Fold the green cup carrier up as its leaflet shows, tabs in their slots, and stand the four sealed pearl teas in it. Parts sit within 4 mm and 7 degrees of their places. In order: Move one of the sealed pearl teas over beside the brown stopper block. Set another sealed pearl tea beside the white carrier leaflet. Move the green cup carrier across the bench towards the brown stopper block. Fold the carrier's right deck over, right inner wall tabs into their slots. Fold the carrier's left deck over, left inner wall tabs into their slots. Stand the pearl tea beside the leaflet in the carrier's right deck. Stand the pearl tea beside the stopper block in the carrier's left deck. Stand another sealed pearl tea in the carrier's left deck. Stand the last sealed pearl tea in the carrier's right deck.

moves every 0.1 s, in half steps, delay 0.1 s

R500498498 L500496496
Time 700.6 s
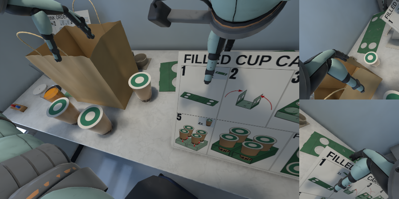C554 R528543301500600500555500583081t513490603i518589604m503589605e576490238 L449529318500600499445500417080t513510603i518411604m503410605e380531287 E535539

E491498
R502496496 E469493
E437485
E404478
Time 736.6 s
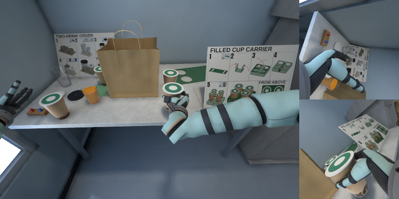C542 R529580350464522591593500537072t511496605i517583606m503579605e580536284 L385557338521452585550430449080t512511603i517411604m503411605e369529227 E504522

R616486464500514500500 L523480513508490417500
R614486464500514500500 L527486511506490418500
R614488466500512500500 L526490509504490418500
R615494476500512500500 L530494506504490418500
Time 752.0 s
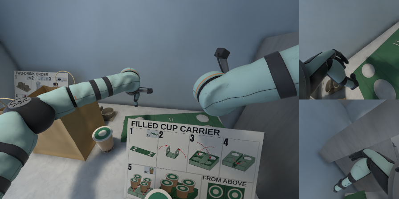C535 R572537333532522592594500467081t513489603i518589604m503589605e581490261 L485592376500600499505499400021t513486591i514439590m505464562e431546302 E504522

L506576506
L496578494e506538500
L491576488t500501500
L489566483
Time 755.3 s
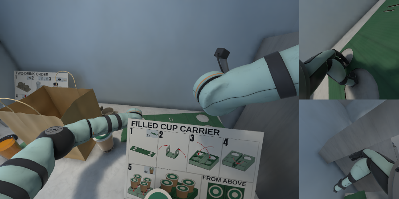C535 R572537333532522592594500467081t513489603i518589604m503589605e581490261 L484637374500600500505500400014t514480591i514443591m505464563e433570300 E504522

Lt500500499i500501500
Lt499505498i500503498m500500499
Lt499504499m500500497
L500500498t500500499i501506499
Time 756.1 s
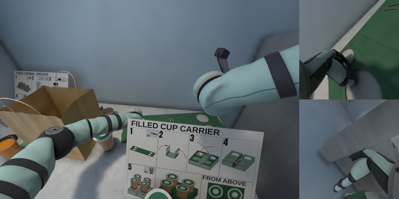C535 R572537333532522592594500467081t513489603i518589604m503589605e581490261 L484637374500600500505500400011t514480590i515448591m505464559e434570300 E504522

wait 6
L500500498
L498494498
L498484498500500504500
L498470498500500506500t500497499i501505498
L500458498499500510500e510474505
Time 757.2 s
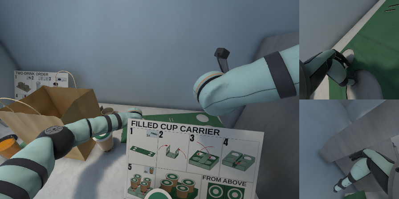C535 R572537333532522592594500467081t513489603i518589604m503589605e581490261 L484636374500600500505500400011t514480590i515448591m505464558e433569300 E504522

L498452498499500512500t500496498i501507497m500499499e514468507
L494448500501500514500
L490444503501500514500t500495497i501509496m500500498
L488442505499500516500
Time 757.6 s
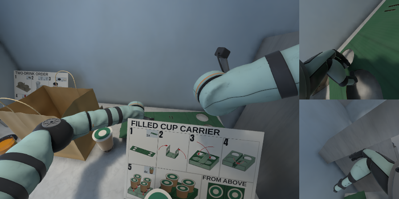C535 R572537333532522592594500467081t513489603i518589604m503589605e581490260 L483627374490600500505500400010t514479591i515448592m505463557e434562301 E504522

L484440505499500516500t500494497i502510495m500500498
L484442503501500516500
L486450503501500514500
L490464501499500510500m500499498
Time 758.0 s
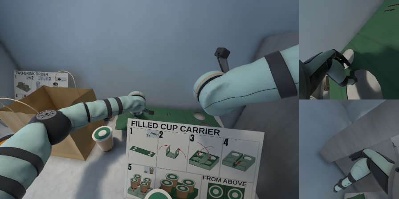C535 R572537333532522592594500467081t513489603i518589604m503589605e581490260 L479614375479598499504500400010t514478591i515448592m505463555e435556302 E504522

L494478498
L496490498500500502500
L498494498
hold
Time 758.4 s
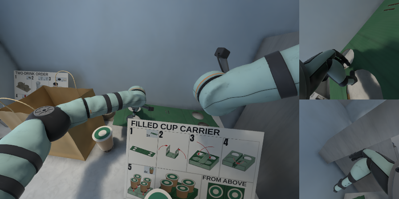C535 R572537333532522592594500467081t513489603i518589604m503589605e581490261 L478610376474597498504500400010t514478592i515448592m505462553e435553302 E504522

hold
L494486498500500504500
L488470499500500506500
L478450501501500510500
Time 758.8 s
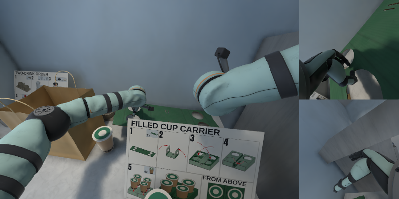C535 R572537333532522592594500467081t513489603i518589604m503589605e581490260 L477608376473596498504500400010t514478592i515448592m505462553e435553302 E504522

L468434502501502514500
L466422502501502516500e496458498
L466416502501502518500
L472412500501502520500
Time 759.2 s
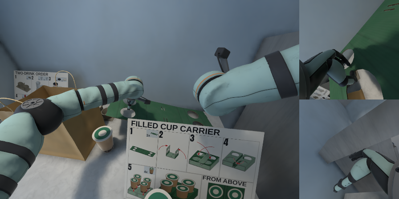C535 R572537333532522592594500467081t513489603i518589604m503589605e581490260 L471596377464593499503500400010t514478592i515448592m505462553e433545302 E504522

L478410497499500522500
L484410497499500522500
L486410497501502522500
L490408495501502524500
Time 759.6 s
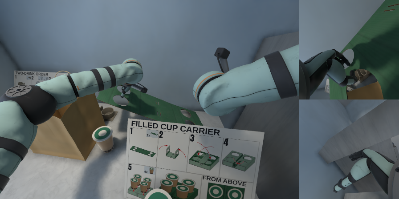C535 R572537333532522592594500467081t513489603i518589604m503589605e581490261 L465576377450587499502500400010t514478592i515448592m505462553e434536301 E504522

L494408492501502524500
L498408492501502526500
L502408494501504526500
L504410494501504526500
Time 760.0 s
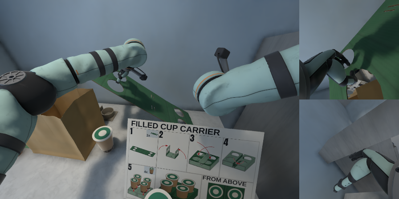C535 R572537333532522592594500467081t513489603i518589604m503589605e581490261 L463557376435576500500500400010t514478592i515448592m505462553e440528299 E504522

L506412492504504528500
L508412492504504530500e553472485
L510416491504504530500e557472481
L511420489504504530500e557482483
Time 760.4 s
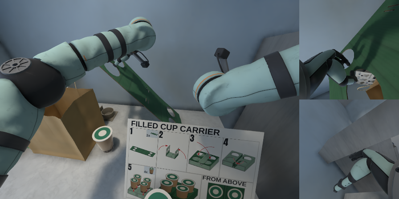C535 R572537333532522592594500467081t513489603i518589604m503589605e581490261 L464537376421561502497500400010t514478592i515448592m505462553e449521297 E504522

L512426491504506530500e551490483
L514434491504506530500
L515438489504506530500
L515444487506506530500
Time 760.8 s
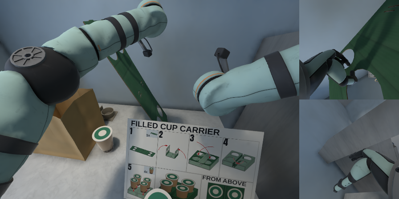C535 R572537333532522592594500467081t513489603i518589604m503589605e581490261 L467520375410542506493500400010t514478592i515448592m505462553e460517293 E504522

L515448485506506530500
L517456483506506528500
L515462481506506528500
L513468479504506528500
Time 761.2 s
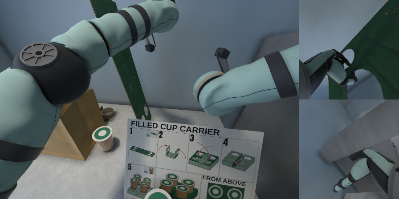C535 R572537333532522592594500467081t513489603i518589604m503589605e581490261 L471509373403521511489500401010t514478592i515448592m505462553e465515291 E504522

L509474481503504526500
L505482484505502518500
L503488488503502512500
hold
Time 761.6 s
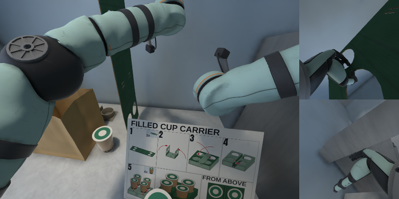C535 R572537333532522592594500467081t513489603i518589604m503589605e581490261 L474503370401503515485500401010t514478592i515448592m505462553e463513290 E504522

L498496494t498495496i502511494
hold
hold
hold
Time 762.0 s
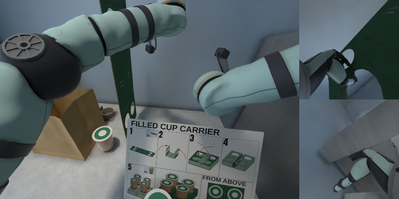C535 R572537333532522592594500467081t513489603i518589604m503589605e581490261 L474502370401500515485500401010t514478592i515448592m505462553e462513290 E504522

hold
L496498496
L494500494
hold
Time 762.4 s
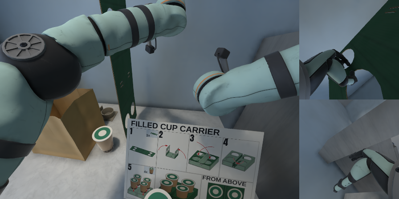C535 R572537333532522592594500467081t513489603i518589604m503589605e581490261 L474502370401500515485500401010t514478592i515448592m505462553e462513290 E504522

L496498496
hold
hold
B497500500
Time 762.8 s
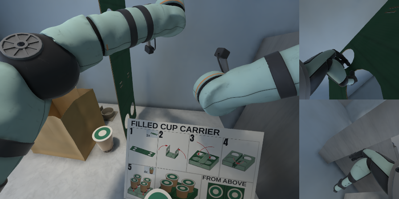C535 R572537333532522592594500467081t513489603i518589604m503589605e581490261 L474502370401500515485500401010t514478592i515448592m505462553e461512290 E504522

B489501500
B477502500
L495490484502500500500 B464502500
B454503500
